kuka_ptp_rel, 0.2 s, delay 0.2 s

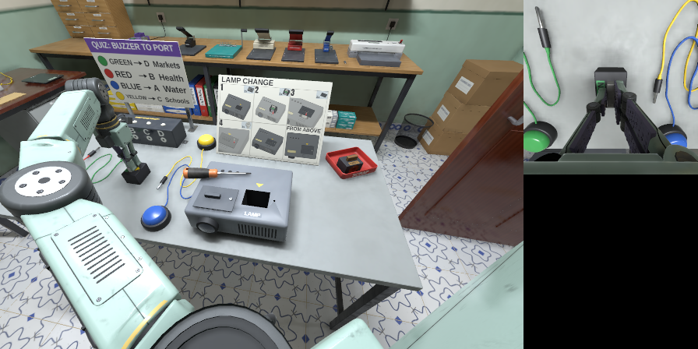R joints -32 101 98 42 77 93 27, 906 128 70, 0 0 -100, -60 -80 0, 11. Torso joints 609. Base. Head -27 45. Camera 229 -37 541, 63 -32 -71, -45 -89 0

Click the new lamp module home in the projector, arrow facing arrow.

PTP_REL {A1 -0.37, A2 4.82, A3 0.43, A4 0.54, A5 -3.58, A6 3.27, A7 -2.79}
GRIP(0.0)
